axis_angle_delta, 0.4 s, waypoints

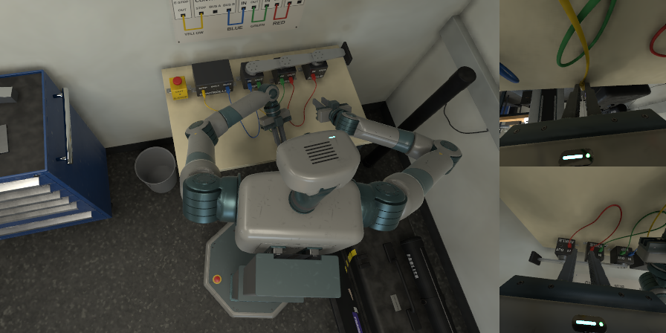R 619 -196 147, 74 19 -64, -25 97 0, 28. L 447 -61 20, -65 -35 -68, 47 -88 0, 13. Base. Camera -160 185 1395, 35 -7 -93, 2 -100 8

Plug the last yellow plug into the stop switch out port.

left position: 0.1 0.3 3.8; rotation: 0.05 0.04 1.00 1.6; gripper: 0.0
